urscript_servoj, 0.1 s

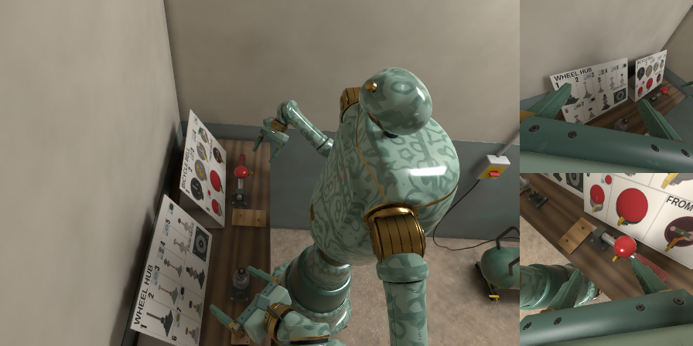R joints -10 6 40 119 102 -131 157, 303 -348 164, 42 50 -76, 77 -64 1, 80. L joints -17 56 39 131 -105 73 -40, 385 333 433, 68 -58 -44, -65 -76 0, 110. Torso joints 509. Base. Camera 383 608 1177, -5 -64 -76, -100 -1 8
servoj([-0.1678, 0.1000, 0.7050, 2.0772, 1.7872, -2.2910, 2.7442]) # right
rq_move(69) # right
servoj([-0.3042, 0.9734, 0.6780, 2.2913, -1.8373, 1.2685, -0.7031]) # left
rq_move(0) # left
set_torso([0.509])
set_base([0.000, 0.000, 0.0000])

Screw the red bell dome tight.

halt
